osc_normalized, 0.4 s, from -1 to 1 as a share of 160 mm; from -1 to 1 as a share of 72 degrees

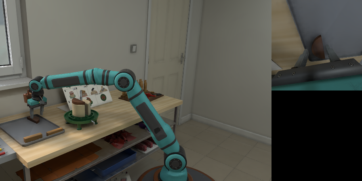R 767 594 51, 20 4 -98, -19 98 0, 58. Base. Camera -733 1117 671, 70 -66 -28, -68 -74 4

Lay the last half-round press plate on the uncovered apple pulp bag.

[0.006, 0.002, -0.143, -0.001, 0.001, -0.007, -0.05, 0.000, 0.000, 0.000]
